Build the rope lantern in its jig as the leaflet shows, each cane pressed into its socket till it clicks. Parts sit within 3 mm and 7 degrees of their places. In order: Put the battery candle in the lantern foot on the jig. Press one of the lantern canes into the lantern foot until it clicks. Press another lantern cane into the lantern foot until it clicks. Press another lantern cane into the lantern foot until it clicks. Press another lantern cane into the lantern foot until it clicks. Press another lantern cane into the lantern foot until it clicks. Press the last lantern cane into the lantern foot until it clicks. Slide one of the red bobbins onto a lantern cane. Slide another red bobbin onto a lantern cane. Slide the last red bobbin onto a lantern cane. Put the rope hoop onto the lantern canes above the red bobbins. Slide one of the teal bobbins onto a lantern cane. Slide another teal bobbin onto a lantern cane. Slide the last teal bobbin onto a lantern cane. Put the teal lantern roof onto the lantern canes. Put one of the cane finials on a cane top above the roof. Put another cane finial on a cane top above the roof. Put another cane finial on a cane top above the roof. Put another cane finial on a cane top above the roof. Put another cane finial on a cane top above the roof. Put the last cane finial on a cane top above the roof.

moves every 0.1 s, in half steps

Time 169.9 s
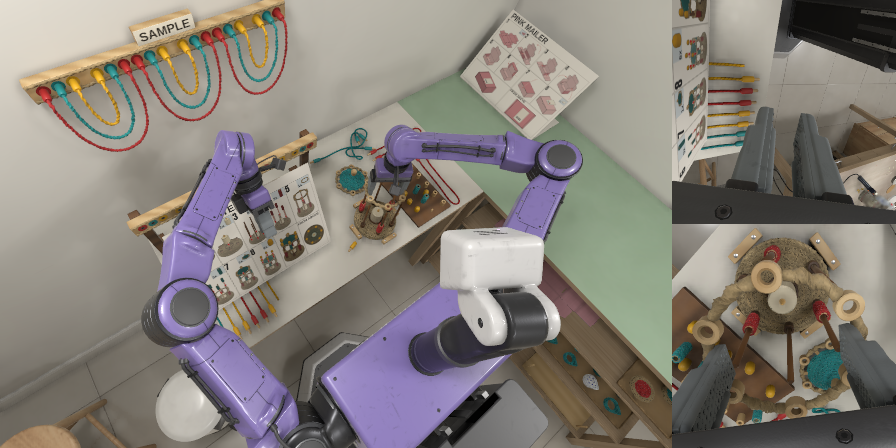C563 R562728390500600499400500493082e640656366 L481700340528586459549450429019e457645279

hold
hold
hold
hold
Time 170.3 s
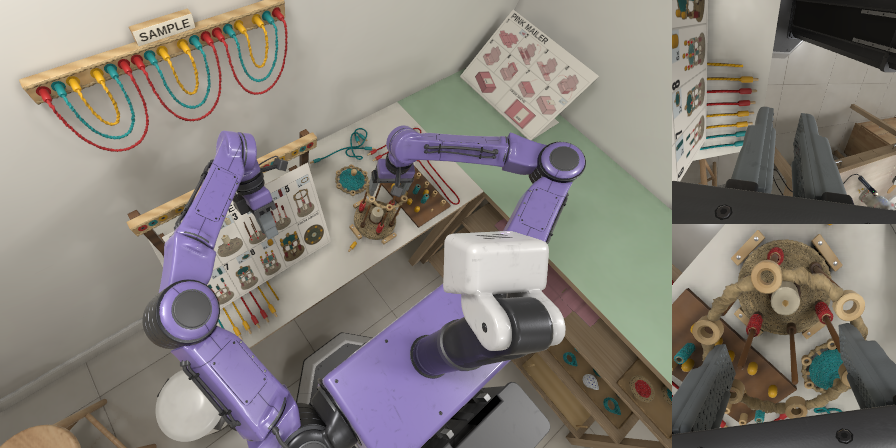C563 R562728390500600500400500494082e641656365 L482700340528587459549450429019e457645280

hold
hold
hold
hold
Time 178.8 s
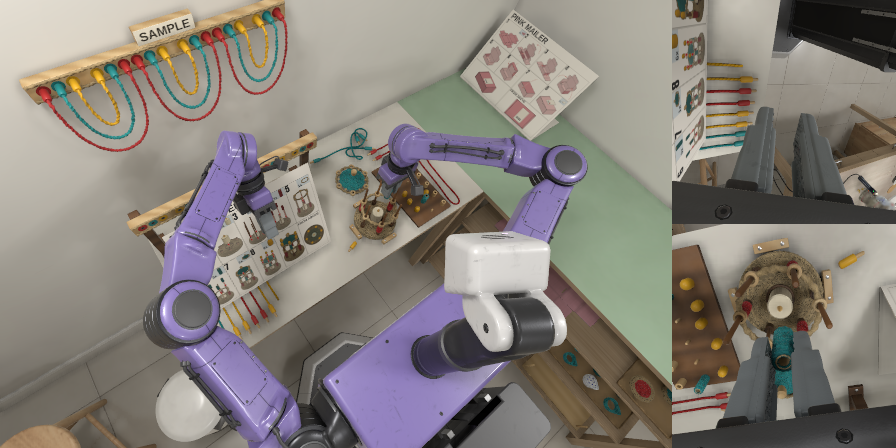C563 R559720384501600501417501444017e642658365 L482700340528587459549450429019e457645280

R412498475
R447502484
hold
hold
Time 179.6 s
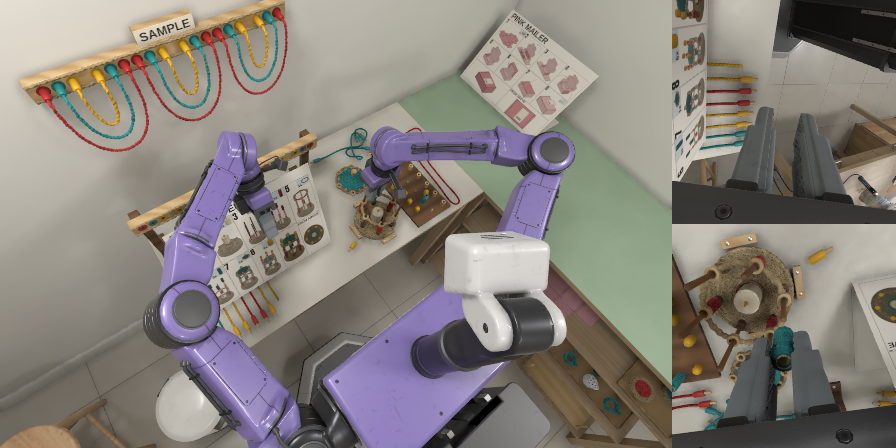C563 R550720381500600500418500443017e632652368 L482700340528587459549450429019e457645280

R500512500
R502524499
R500542500
R500554500e495522510
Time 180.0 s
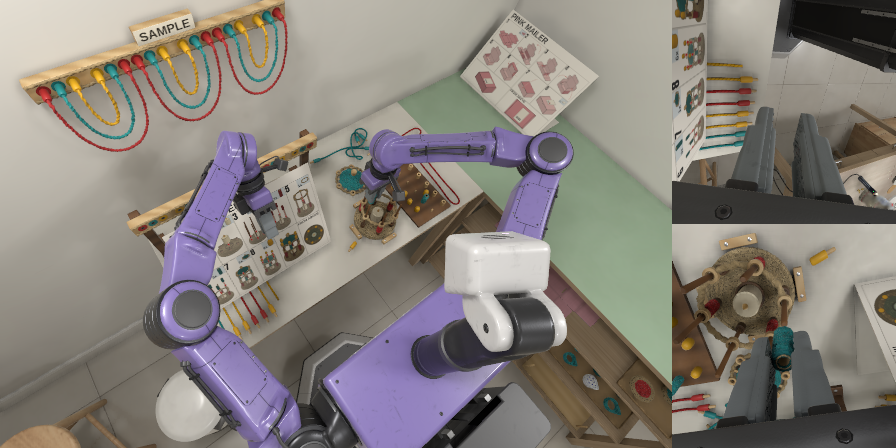C563 R550723381500600500417500444017e632652369 L482700340528587459549450429019e457645280

R499564498
R501574497
R501586497
R502594499
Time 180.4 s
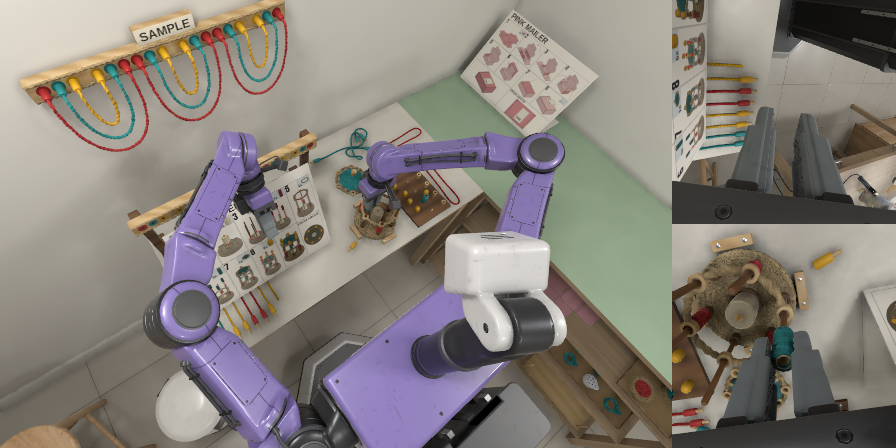C563 R550734381500600500418500443017e630656371 L482700340528587459549450429019e457645280

R500586500e484530515
R500568500
R500542500
hold
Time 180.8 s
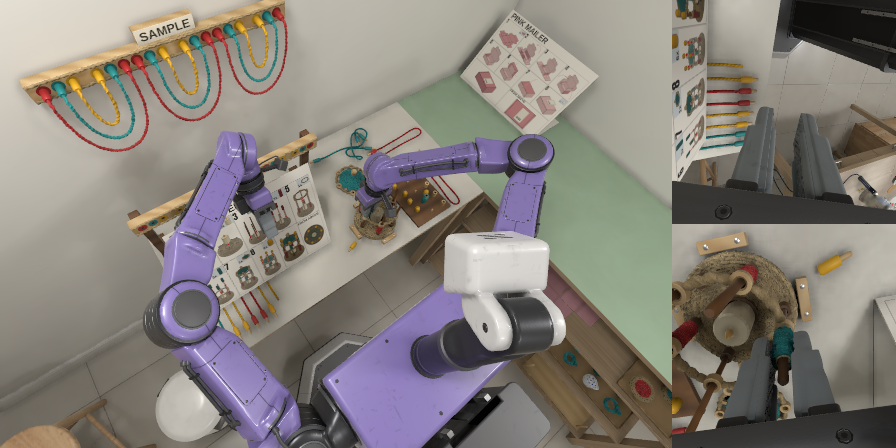C563 R550745381500600500418500443017e628660373 L482700340528587459549450429019e457645280

hold
hold
hold
R500500500500500500510
hold
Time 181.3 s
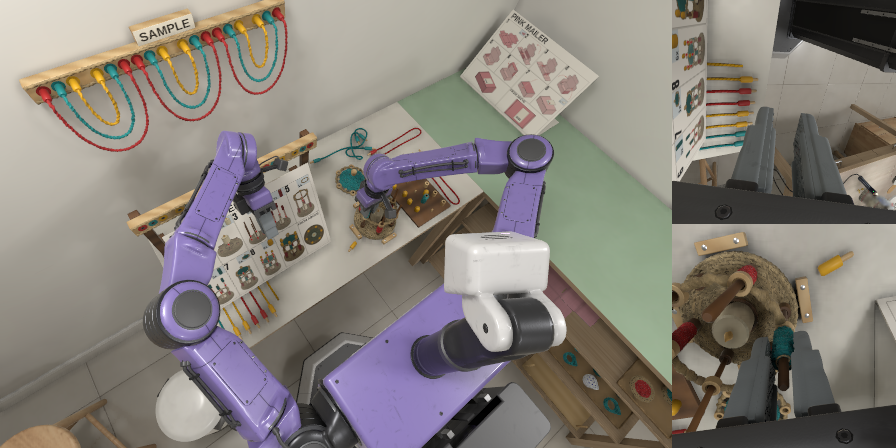C563 R550745381500600500418500443022e628660373 L482700340528587459549450429019e457645280

hold
hold
R499496498
R500484500
R500464500
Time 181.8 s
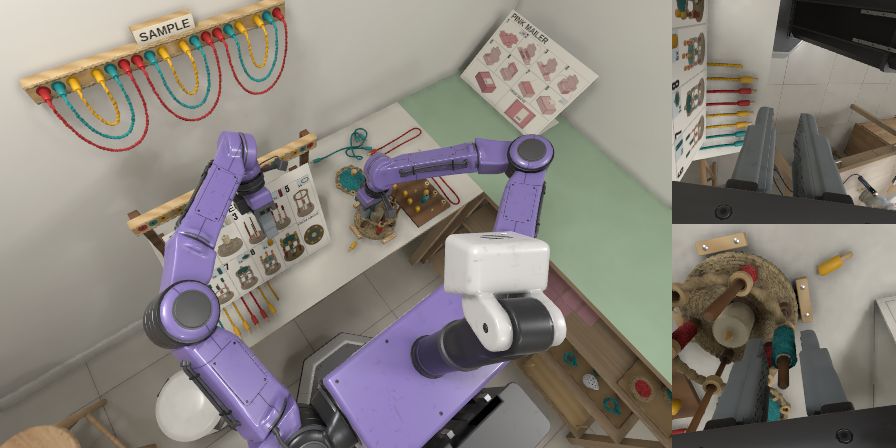C563 R550744381500600500418500443027e628660373 L482700340528587459549450429019e457645280

R501430502
R509402507e527476481
R537404531e550490475
R570426557e572514469
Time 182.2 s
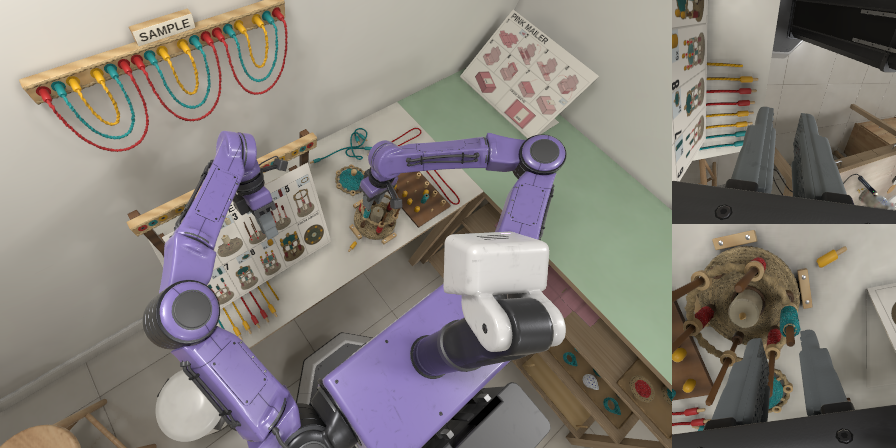C563 R552732383500600500417500443027e632657370 L482700340528587459549450429019e457645280

R601460582e585540466
R619486596
R629504603
R632518600
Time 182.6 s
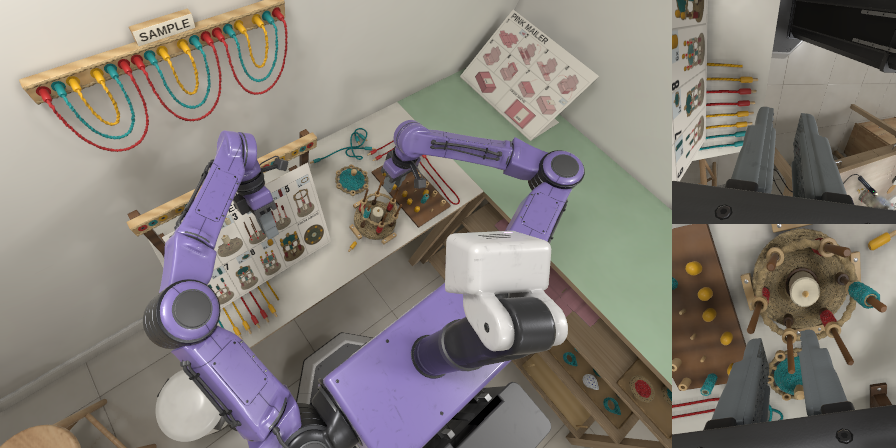C563 R569729397499600500418499443027e644663365 L482700340528587459549450429019e457645280

R633540587
R633562570499500498503
R628588546
R624606528
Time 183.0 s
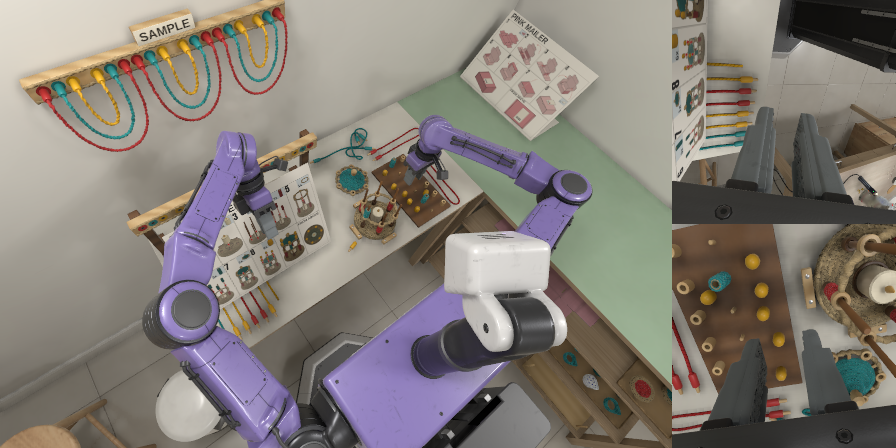C563 R588737407499600499418499443030e654672359 L482700340528587459549450429019e457645280

R616616512
R607614507
R586594502
R564570499
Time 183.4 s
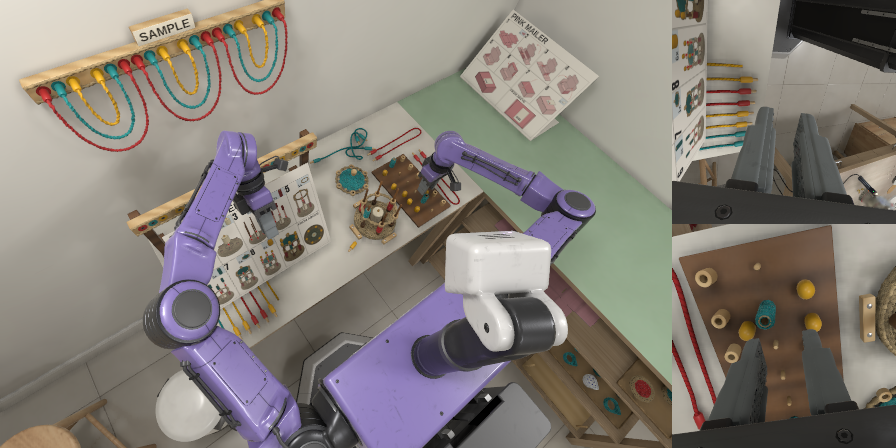C563 R603753409500600499418499443030e661682351 L482700340528587459549450429019e457645280

R539542500
hold
hold
hold
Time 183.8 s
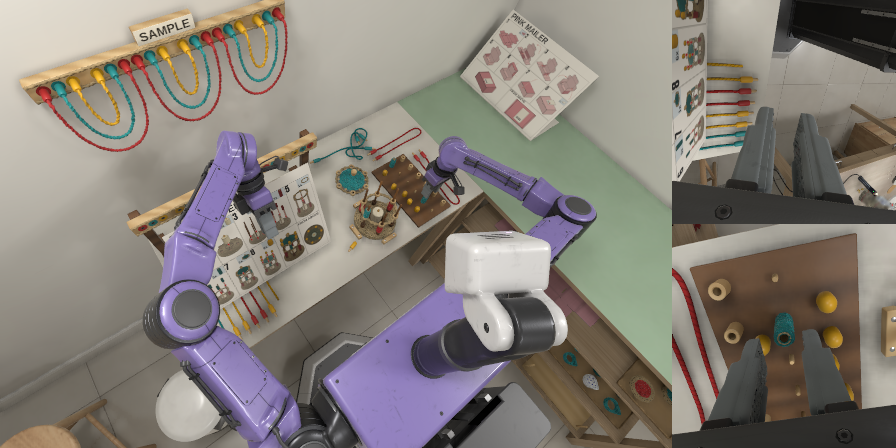C563 R607757409500600500418500443030e662684349 L482700340528587459549450429019e457645280

hold
R500518500
R500536500
R500552500
R500556500
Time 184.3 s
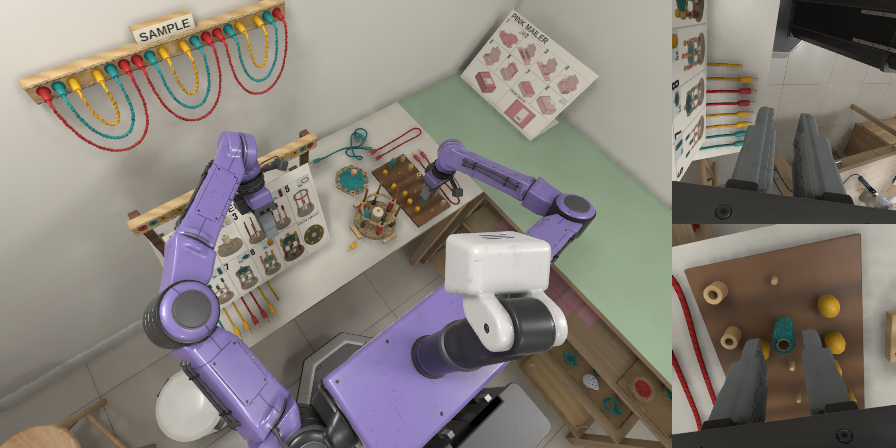C563 R606761409500600500418500443030e661683350 L482700340528587459549450429019e457645280

R500542500
R500526500
hold
R500504500502500499483
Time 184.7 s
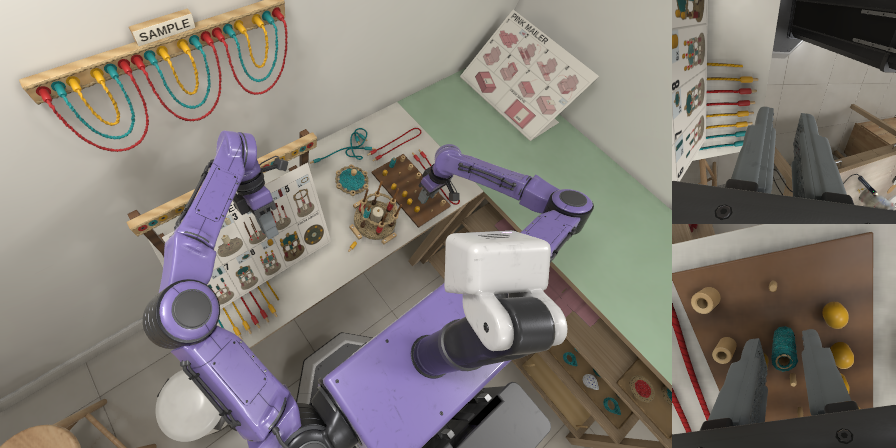C563 R606766409500600500418500443030e660682352 L482700340528587459549450429019e457645280

hold
R500500500
hold
R500498500
R500486500
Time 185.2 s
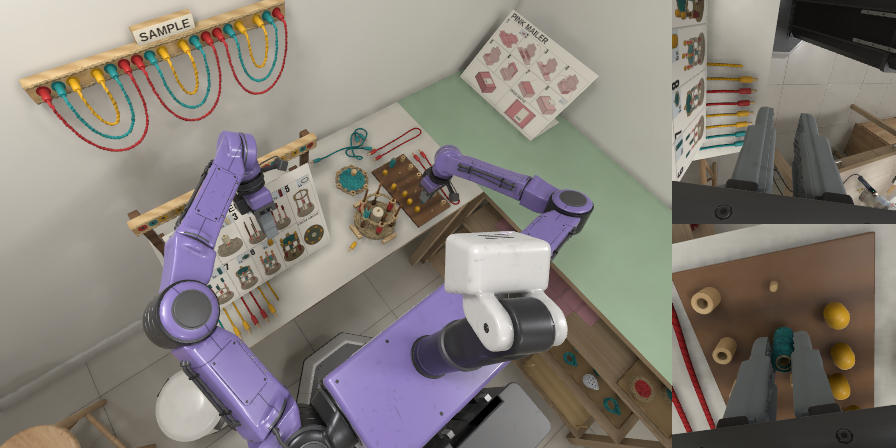C563 R607766409501600500418501443017e660682351 L482700340528587459549450429019e457645280

R497466499
R488434492
R475406479
R454392462
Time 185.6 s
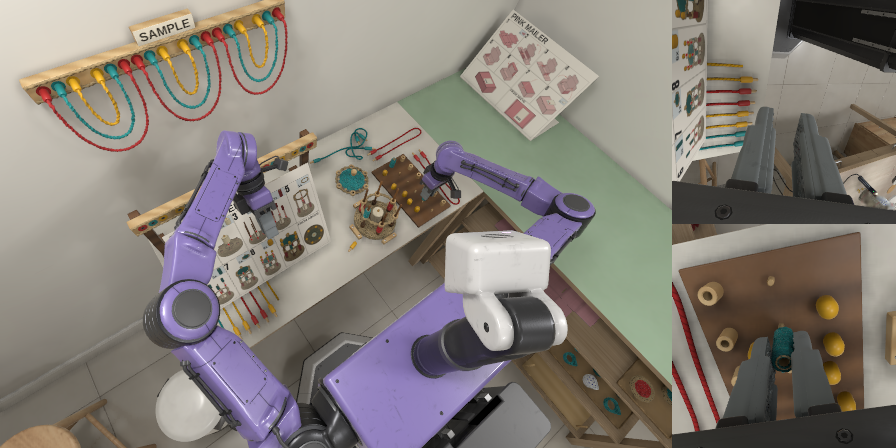C563 R605759408500600501417500444017e662683349 L482700340528587459549450429019e457645280

R432388444
R417390433
R410392425
R407392422
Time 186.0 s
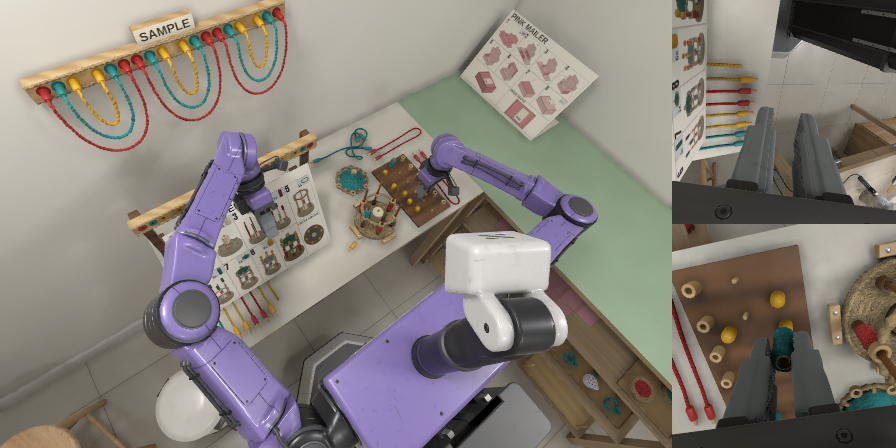C563 R595743400500600501417501444017e662683349 L482700340528587459549450429019e457645280

R405392423
R407396424
R413402428
R429420441
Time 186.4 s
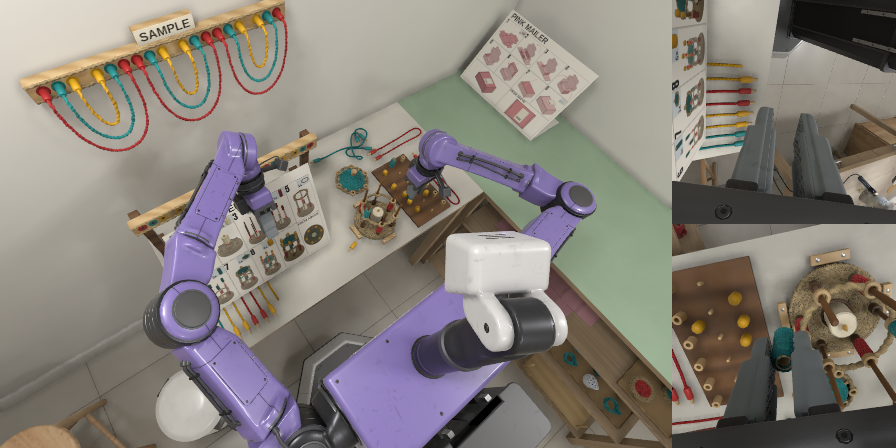C563 R581727389500600501417501444017e658676355 L482700340528587459549450429019e457645280

R447442456
R468466471
R484482485
hold
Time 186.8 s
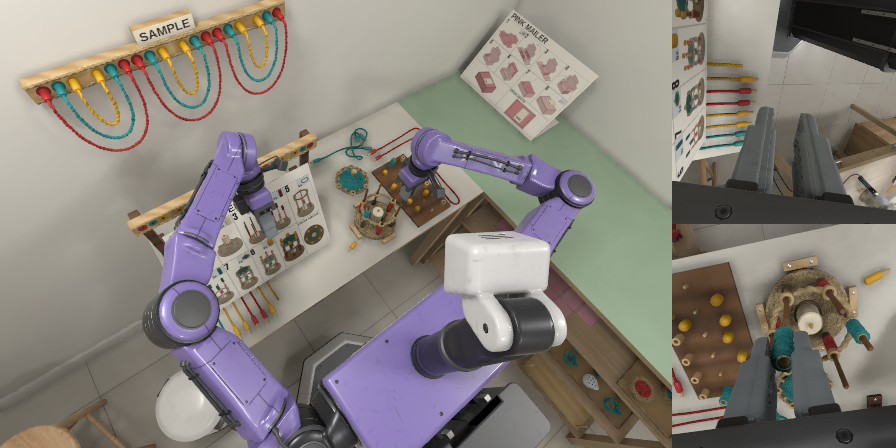C563 R575720383501600500417501444017e654671358 L482700340528587459549450429019e457645280

hold
hold
hold
R500512500
R500526500
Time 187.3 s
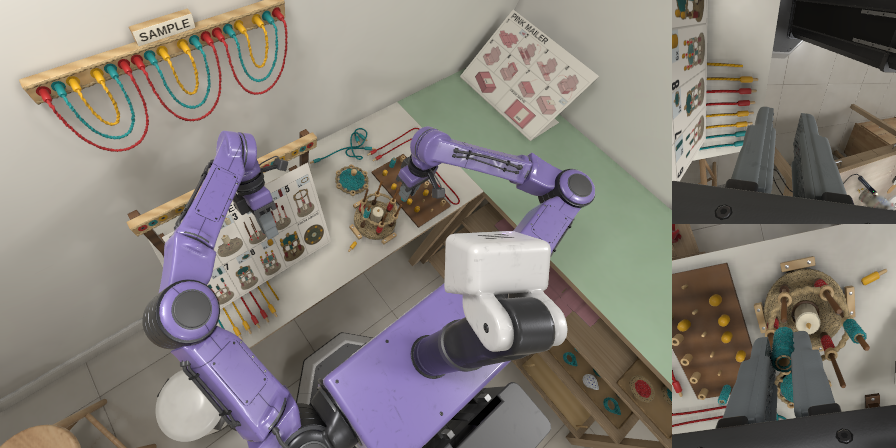C563 R574720383500600500418501443017e654671358 L482700340528587459549450429019e457645280

R500544500
R500556500
R499566498
R499572498
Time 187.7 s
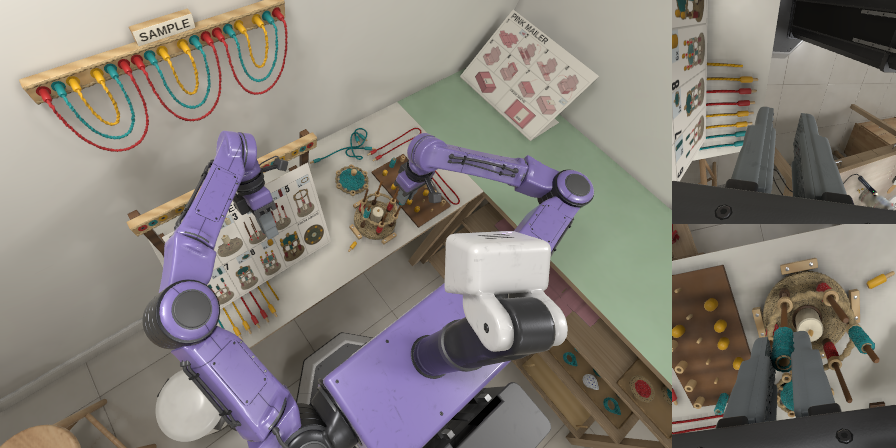C563 R574727383501600500418501443017e654672358 L482700340528587459549450429019e457645280

R499584498
R502594499
R502586499
R500570500
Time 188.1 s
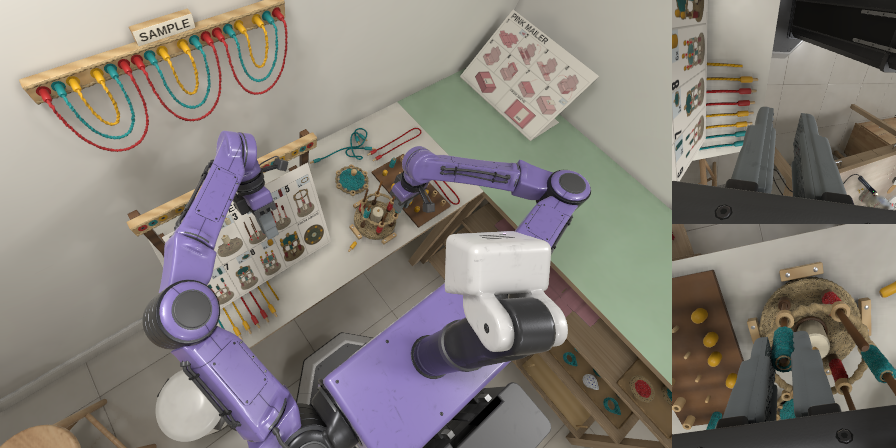C563 R574740383501600500418501443017e653673359 L482700340528587459549450429019e457645280

R500542500
hold
hold
hold
